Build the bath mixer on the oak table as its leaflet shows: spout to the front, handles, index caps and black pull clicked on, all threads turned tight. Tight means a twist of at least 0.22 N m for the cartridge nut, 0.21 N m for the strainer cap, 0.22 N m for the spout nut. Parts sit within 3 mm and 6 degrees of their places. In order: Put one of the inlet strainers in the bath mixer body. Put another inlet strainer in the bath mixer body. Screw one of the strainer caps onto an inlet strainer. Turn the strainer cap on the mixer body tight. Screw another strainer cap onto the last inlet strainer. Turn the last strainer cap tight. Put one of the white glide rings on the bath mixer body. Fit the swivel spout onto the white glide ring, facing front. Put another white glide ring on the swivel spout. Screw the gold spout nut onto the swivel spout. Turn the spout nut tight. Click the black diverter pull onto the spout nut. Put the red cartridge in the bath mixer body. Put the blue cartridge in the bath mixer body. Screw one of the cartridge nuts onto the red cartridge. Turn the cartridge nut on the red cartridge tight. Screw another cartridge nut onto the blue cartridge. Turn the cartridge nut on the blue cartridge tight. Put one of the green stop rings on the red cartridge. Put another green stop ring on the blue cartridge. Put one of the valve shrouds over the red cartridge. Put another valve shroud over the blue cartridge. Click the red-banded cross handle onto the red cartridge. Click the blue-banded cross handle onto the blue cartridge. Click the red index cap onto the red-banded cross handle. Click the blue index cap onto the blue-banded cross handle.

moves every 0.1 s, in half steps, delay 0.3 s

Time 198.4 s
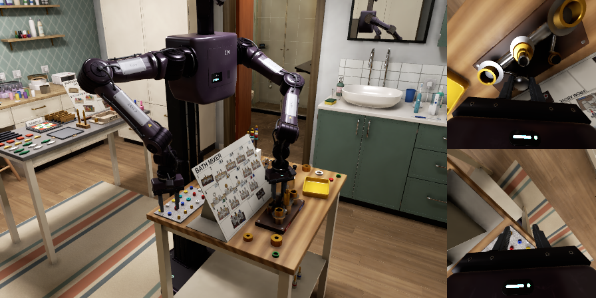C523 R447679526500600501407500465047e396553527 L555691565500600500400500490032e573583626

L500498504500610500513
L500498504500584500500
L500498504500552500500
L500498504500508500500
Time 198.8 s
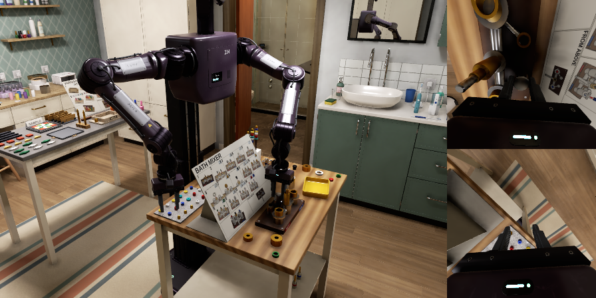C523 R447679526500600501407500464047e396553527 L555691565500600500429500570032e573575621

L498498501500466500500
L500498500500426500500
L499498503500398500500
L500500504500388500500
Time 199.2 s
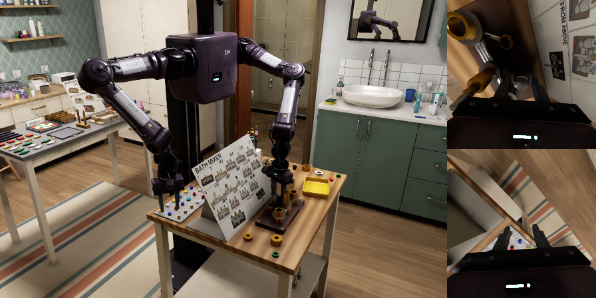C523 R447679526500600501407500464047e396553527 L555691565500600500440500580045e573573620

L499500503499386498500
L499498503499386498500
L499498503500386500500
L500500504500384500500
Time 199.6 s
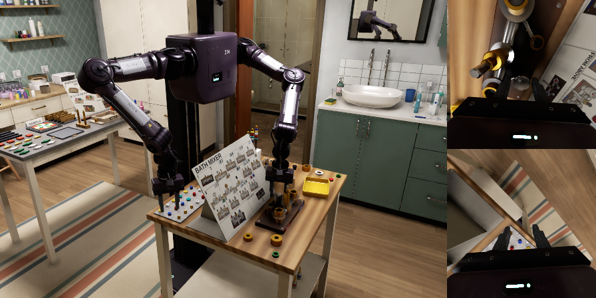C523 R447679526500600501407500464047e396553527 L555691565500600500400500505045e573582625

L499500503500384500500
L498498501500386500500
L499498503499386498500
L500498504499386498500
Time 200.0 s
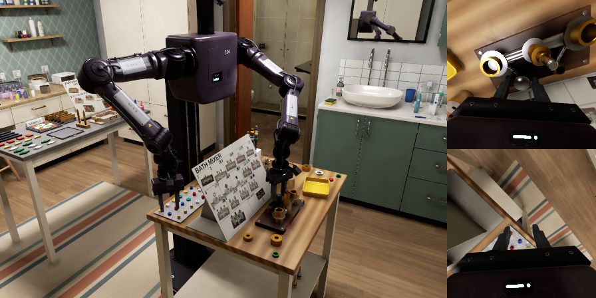C523 R447679526500600501407500465047e396553527 L555691565500600500433500426045e572589630

L499498503500386500500
L499500503500386500500
L498500501500386500500e485522507
L499498503500386500500
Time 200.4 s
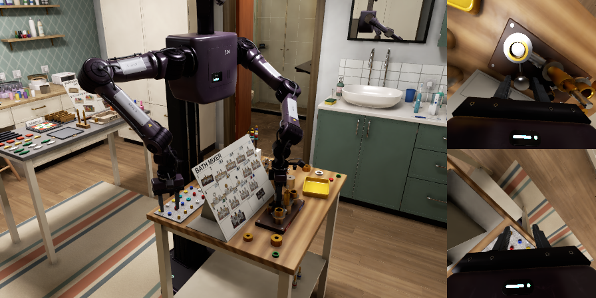C523 R447679526500600501407500465047e396553527 L555691565500600500504500400045e571594633

L499498503499386498500
L499500503499384498500
L499498503500386500500
L499498503500386500500
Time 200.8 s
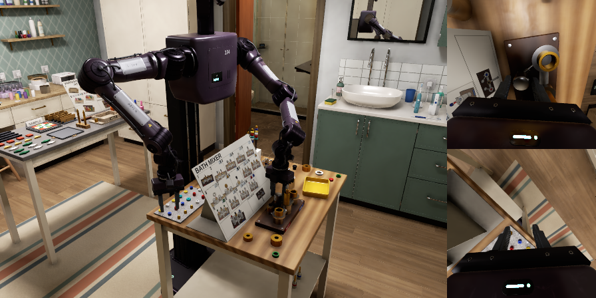C523 R447679526500600501407500464047e396553527 L555691565500600500586500449045e567602636

L499500503500386500500
L499500503500384500500
L499498503499390498477
L499498503499416498500
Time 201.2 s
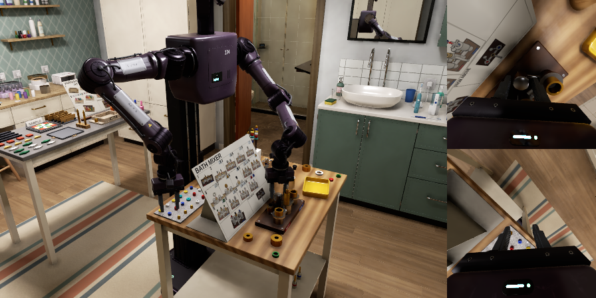C523 R447679526500600501407500465047e396553527 L555691565500600501594500534045e561608639

L499498503498448501500
L499498503498492501500e503496498
L500500504500534500500
L500500504500572500500
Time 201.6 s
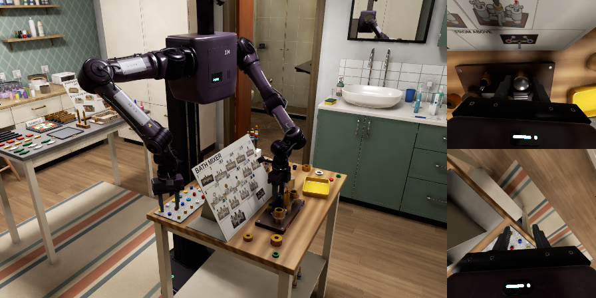C523 R447679526500600501407500465047e396553527 L555691565500600500555500584033e557612641

L500500504500602500500
L500500504500614500500
L500500504500614500500
L500500504500614500500
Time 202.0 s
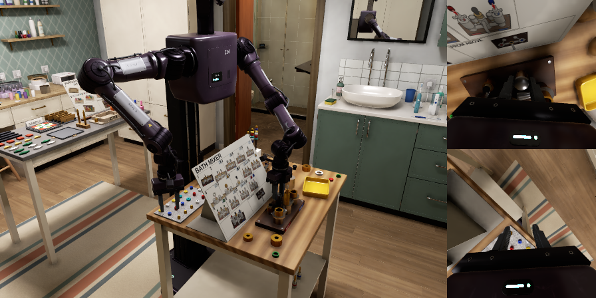C523 R447679526500600501407500464047e396553527 L555691565500600500588500547032e561608639

L500500504500614500500
L499500503500614500500
L499500503500616500500
L499500503500616500500
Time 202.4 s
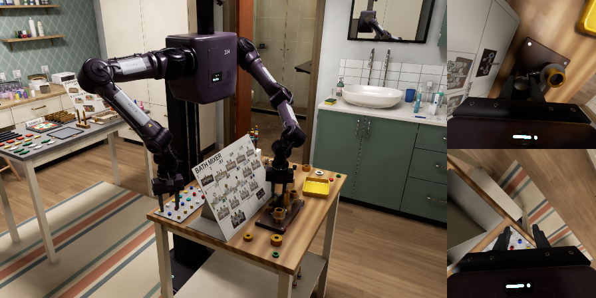C523 R447679526500600501407500464047e396553527 L555691565500600500593500462032e566603637

L500500504500614500500
L500500504500614500500e516466480
L500500504500616500500
L500500504500616500500
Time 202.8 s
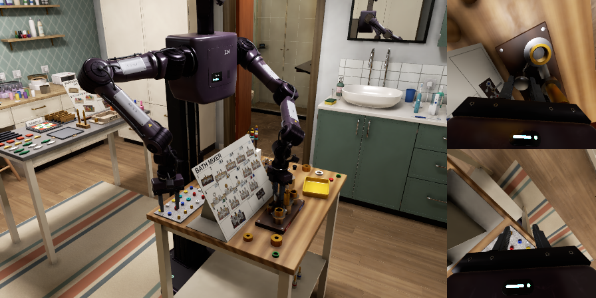C523 R447679526500600501407500464047e396553527 L555691565500600500529500404032e569597634

L499500503500614500500
L499500503500614500500
L500500504500616500500
L500500504500614500500
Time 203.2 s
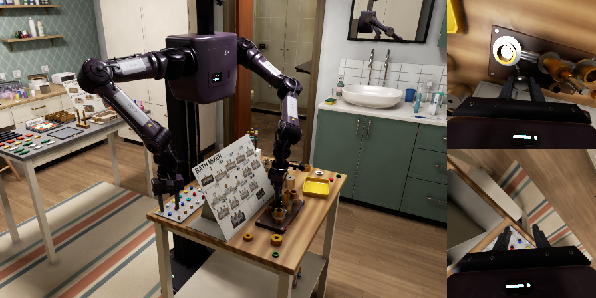C523 R447679526500600501407500465047e396553527 L555691565500600500444500417032e572590630

L500500504500614500500
L500500504500616500500
L499498503500618500500
L501498502500618500500
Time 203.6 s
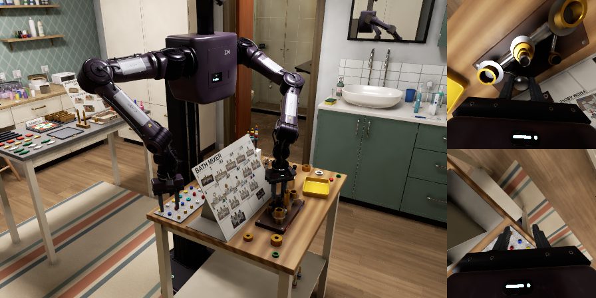C523 R447679526500600501407500465047e396553527 L555691565500600500401500489032e573583626

L500498500497614499500
L498498501498588501500
L499498503500560500500e495492492
L498498501500532500500
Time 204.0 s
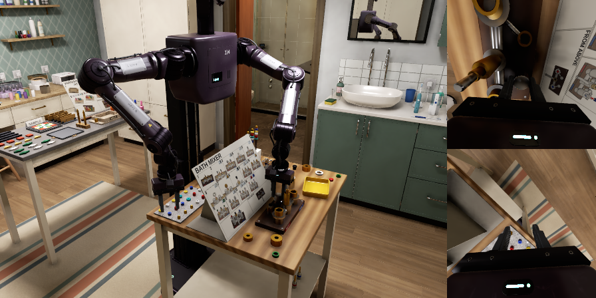C523 R447679526500600501407500464047e396553527 L555691565500600500427500568033e573576621

hold
hold
hold
hold
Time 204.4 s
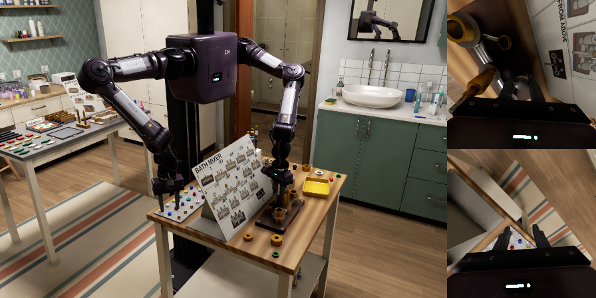C523 R447679526500600501407500464047e396553527 L555691565500600500448500585032e573574621

R489500502 L499498503500502500513
R477502505
R480504524
R490506549
R505506572
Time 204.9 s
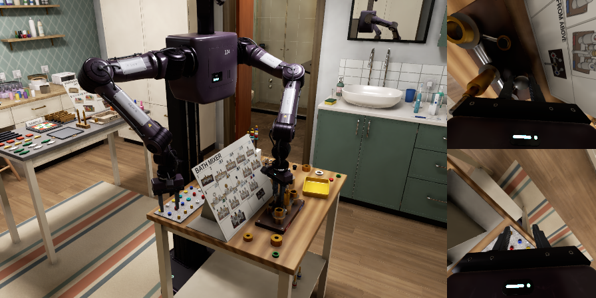C523 R446679526500600501407500464047e395552528 L555691565500600500448500586031e573574621

R518506593 L499496503
R528508605 L499484503
R533508609 L500468504
R533506609e558554464 L507454512500494500500
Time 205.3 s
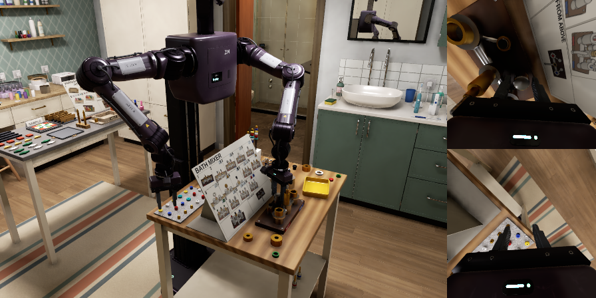C523 R445681538500600501407500464047e397553526 L555691565500600500449500586044e573574620

R531506610 L517448523500488500500
R532508615 L536460546500480500500
R534508611500492500500 L554476568500474500503
R532506607500462500500 L568494582498466501500
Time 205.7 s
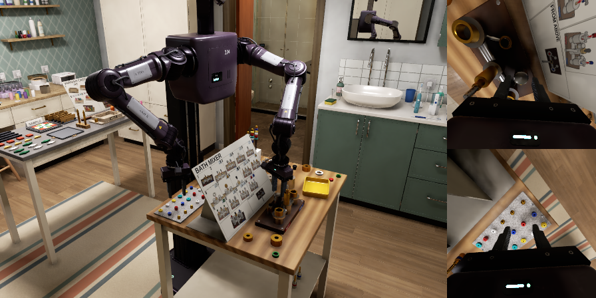C523 R452683561500600501406500465047e410565518 L556683567500600500446500584044e578568624

R531506601500430500500 L574506591500460500505
R528506589500416500500 L575514592500456500500
R525506581502414499500 L574516591500454500508
R521508579500412500500 L572516592500454500500
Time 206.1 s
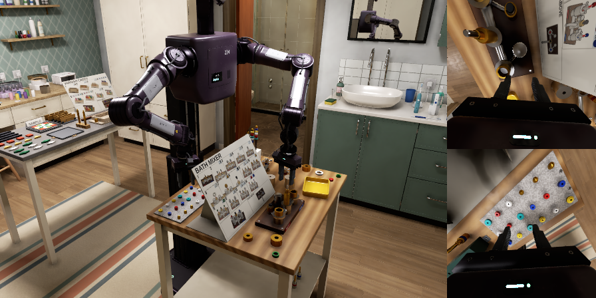C523 R459684585500600500416500446047e429587517 L569679582500600500429500570044e588566642

R520508577499412498500 L572516592500452500500
R521508579500412500500e562580579 L574516591500452500500
R522512581500414500500e562572591 L575514592500454500500
R523518575500428500500 L574516591500454500500
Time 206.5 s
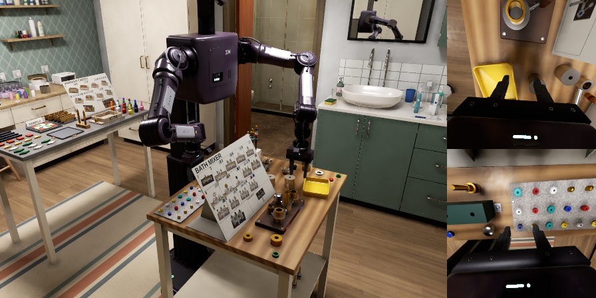C523 R465686603500600500468500405047e446607528 L586683602500600500409500541052e593566662

R519524564500444500500 L572516589500456500500
R508524540500470500500 L573516586502460499500
R502522515 L569520584502464499500
R498512501 L558524570500472500500
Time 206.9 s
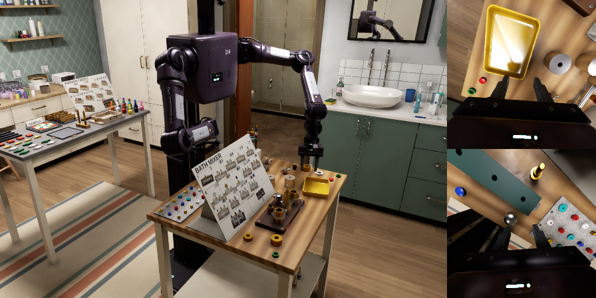C523 R471689620500600500527500404047e459619546 L603687622500600500400500505052e592567678

R496504498 L544526555499480498500
L526526533501490497500
R497500499500500500500 L510522515
L502510503
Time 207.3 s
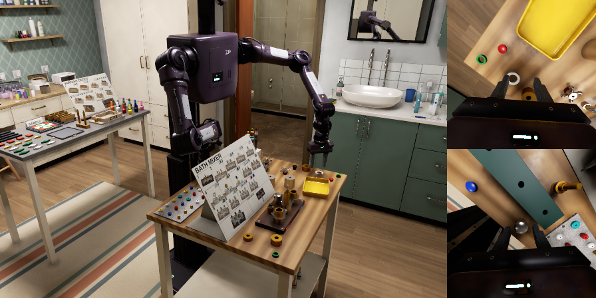C523 R472693624500600500535500406047e463619547 L618692640499600500402499480052e591569685

L497502499
hold
L496498500500500500500
hold
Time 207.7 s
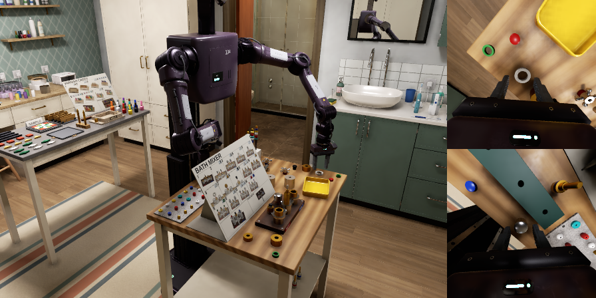C523 R472693624500600500535500406047e463619547 L620696643500600500403500477052e590571684

hold
L496496498
R496500498
L496496498
hold
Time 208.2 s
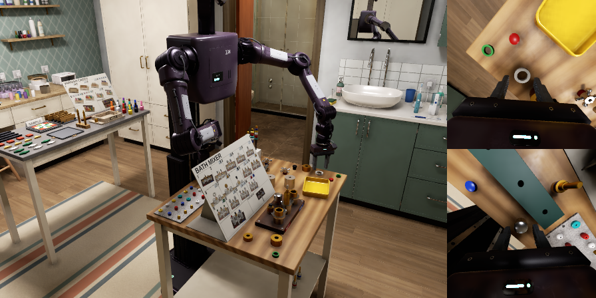C523 R472693624500600500535500406047e463619547 L620696643500600500403500478052e590571684

hold
hold
R494514499
R493528500
R493530500
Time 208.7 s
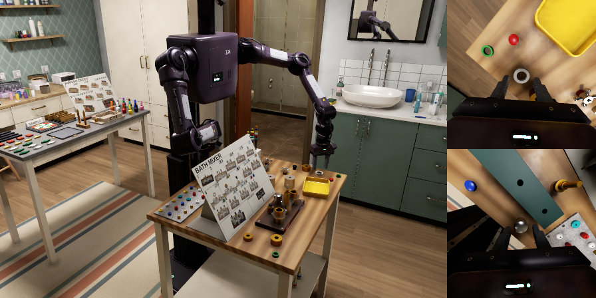C523 R471693624500600500535500406047e463619547 L620696643500600500403500478052e590571684

R496524500
R497514499
hold
hold
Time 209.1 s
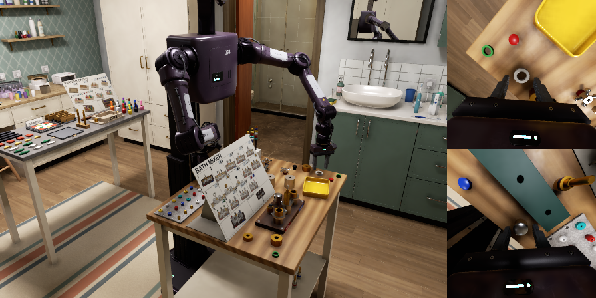C523 R470699624500600500535500406047e467617546 L620696643500600500403500477052e590571684

R497500499500500500481
hold
hold
hold
hold
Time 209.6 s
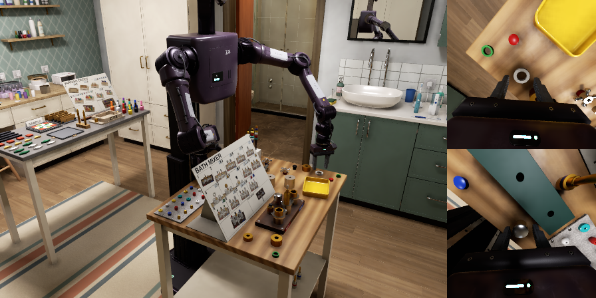C523 R471700624500600500535500406047e468617545 L620696643500600500403500478052e590571684

hold
R498500501500500500495
hold
hold
hold
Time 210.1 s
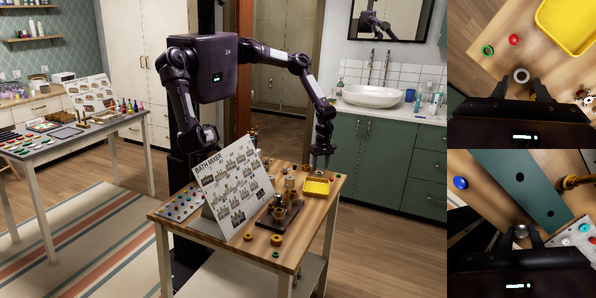C523 R471700624500600500535500406033e468617546 L620696643500600500403500478052e590571684

R495490492501494497500
R491480482501488497500
R487470464500478500500
R481462443498470501500
R478460419500476500500
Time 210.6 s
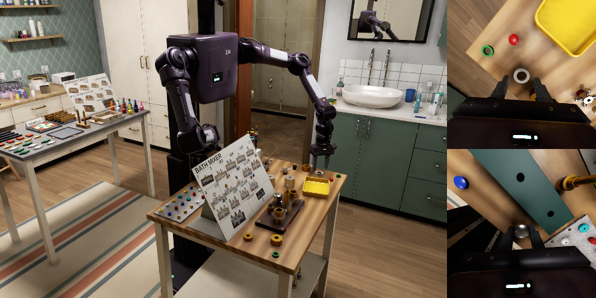C523 R470699623500600500536500407032e468616545 L620696643500600500403500478052e590571684

R476460402500488500500
R473462394500494500500e473398401
R472464392e428388404
R473466394500498500500e386384416
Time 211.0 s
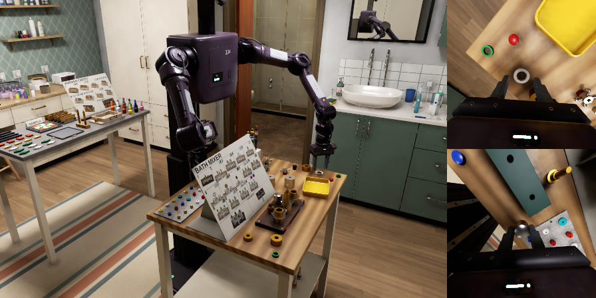C523 R467690608500600500553500415032e468602528 L620696643500600500403500478052e590571684

R474466398500498500500e376382441
R476468409500498500500e360396472
R481472417e344416503
R479474418500498500500e340428532
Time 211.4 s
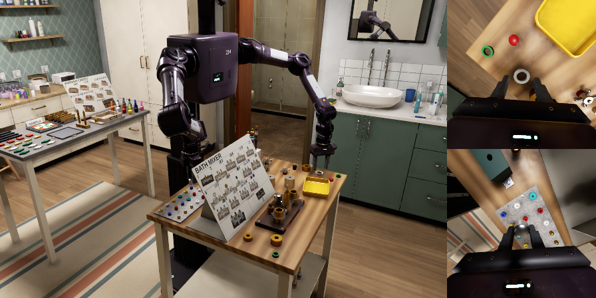C523 R461682584500600500555500417032e447577509 L620696642500600500403500478052e590571684

R478470412e345436557
R479468410500498500500e356454579
R477468403498498501500e387464580 Le501502497
R472466395498498501500e428462562
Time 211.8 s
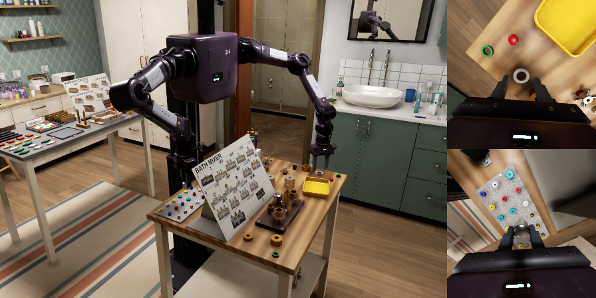C523 R457676565500600501556501417032e411560516 L620696642500600500403500477052e590571684

R471466398498496501500e453466546
R481468406498496501500
R504472420498488501500
R526476429498476501500
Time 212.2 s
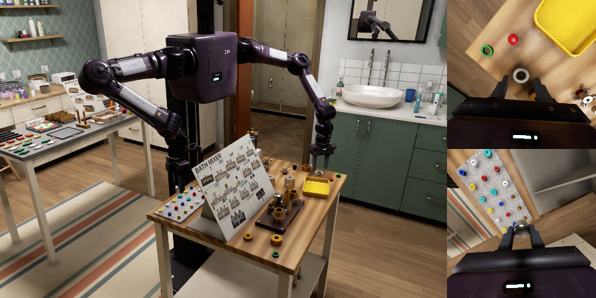C523 R452668543500600501558501418032e392551532 L620696642500600500403500478052e590571684

R547476428500466500500
R563474423500460500500
R567472422500458500500
R562474430499462498500
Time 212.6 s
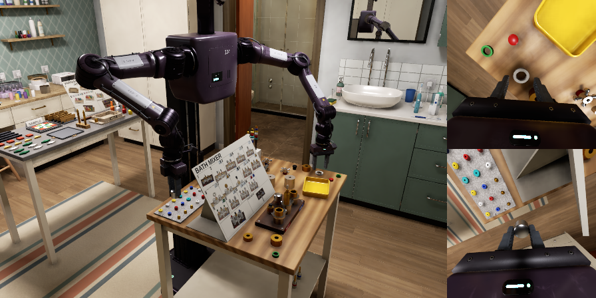C523 R454663527500600500566500425032e392551531 L620696642500600500403500478052e590571684

R554480450497476499500
R550488474498490501500
R556502503500502500500
R570514525499510498500
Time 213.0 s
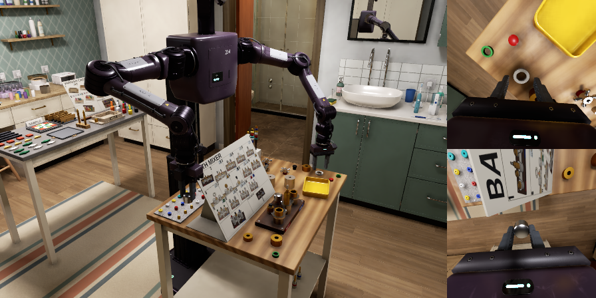C523 R470657508500600501587500450032e405555520 L620696642500600500403500478052e590571684

R584520539497514499500e587510457
R595524546500518500500
R602524547500520500500
R601526552500520500500
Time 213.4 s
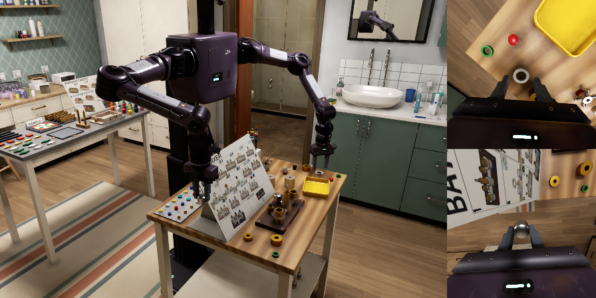C523 R484658510500600500585500448032e420558512 L620696642500600500403500477052e590571684

R600524550499518498500
R599524549499518498500
R596524548499516498500
R595526549500510500500
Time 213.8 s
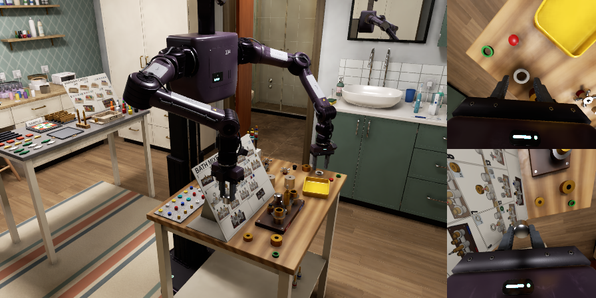C523 R507664520499600500577500436032e445563507 L620696642500600500403500478052e590571684

R584534556502486499500
R573544563501462497500
R561548563499454498500
R552546560499456498500
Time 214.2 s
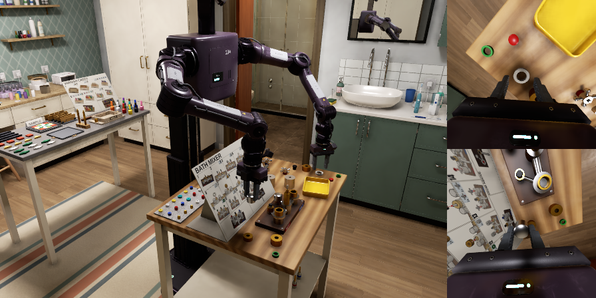C523 R529670531499600500571500430032e468570510 L620696642500600500403500478052e590571684

R539536547500468500500
R526526531500484500500
R510522515501494497500
R500520504
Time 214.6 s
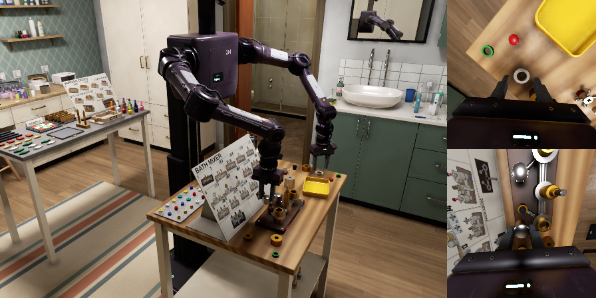C523 R542681545500600500590500456032e484576519 L620696643500600500403500478052e590571684

R497510499500500500500
R496502500
hold
hold
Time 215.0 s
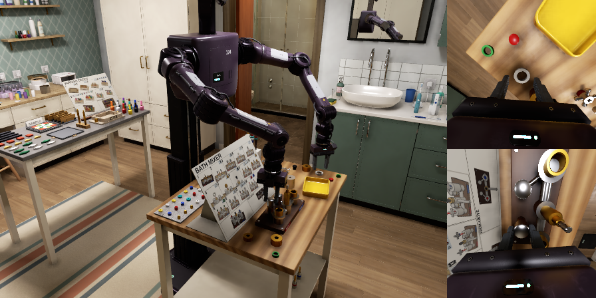C523 R545686548500600500592500461032e487579521 L620696643500600500403500478052e590571684

R497498499
hold
hold
hold
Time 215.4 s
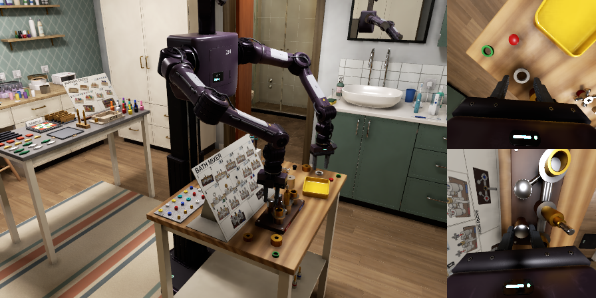C523 R545686548500600500592500461032e487579521 L620696643500600500403500478052e590571684

hold
R496500498
R494502499
R494504499
R497506499
R497508499
R497508499
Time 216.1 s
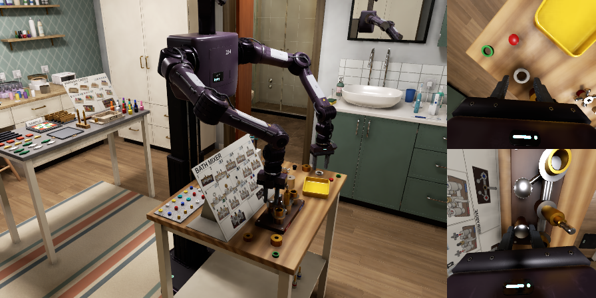C523 R545687548500600500592500461032e487579521 L620696643500600500403500478052e590571684

R497506499
R497506499
R497504499
hold
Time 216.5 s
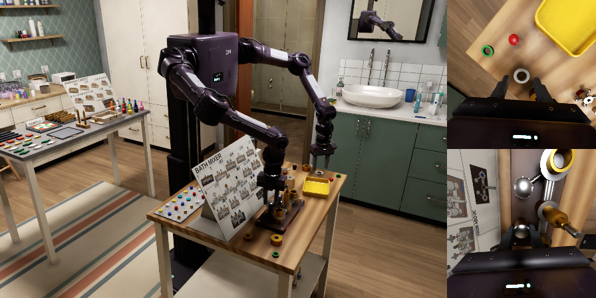C523 R545689548500600500592500461033e487580522 L620696643500600500403500478052e590571684

hold
hold
R496504498500504500500
R496504498500520500500
R496506498500542500500
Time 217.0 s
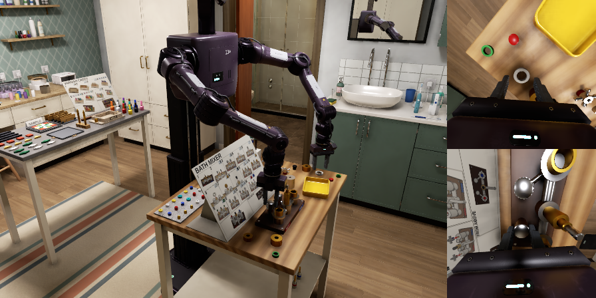C523 R545689548500600500592500461032e487580522 L620696643500600500403500478052e590571684

R497506499500572500500
R497506499500598500500
R497506499499610498500
R497506499499612498500
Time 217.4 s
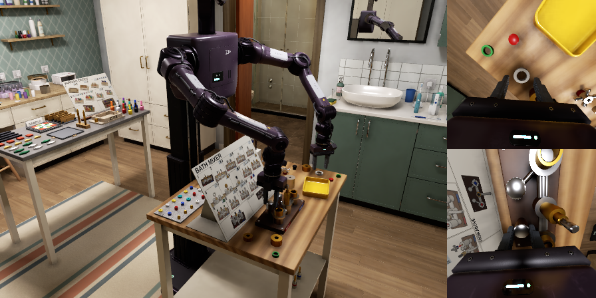C523 R545689548500600500575500434032e486583522 L620696643500600500403500478052e590571684

R497506499502610499500
R497506499500612500500
R497504499500612500500
R497504499500612500500
